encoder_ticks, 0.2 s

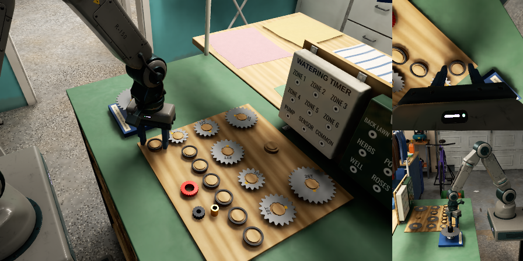R joints -15 24 -1 127 1 29 -34, 439 91 889, 0 0 -100, -72 69 0, 51. Torso joints 516. Base. Camera 230 -464 1461, 39 63 -67, 86 -51 1
1881,2316,2033,3496,2060,2380,1666,51,516,0,0,2048

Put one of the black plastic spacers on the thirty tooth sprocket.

1881,2315,2033,3496,2059,2382,1667,33,516,0,0,2048
